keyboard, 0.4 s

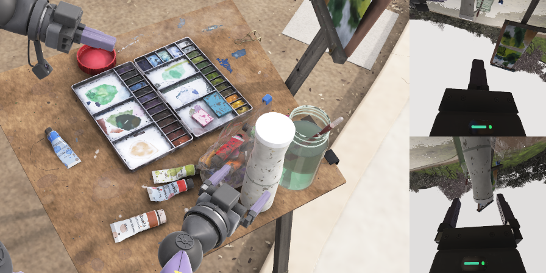R 121 817 520, 56 21 80, -81 -4 58, 68. L -110 699 711, 96 22 -16, 14 8 99, 0. Camera 1002, 6 80 60, 100 -7 0

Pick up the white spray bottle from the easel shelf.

R> a1 f5 w10 i7 q2 l8 L> a6 w4 i2 e4 l11
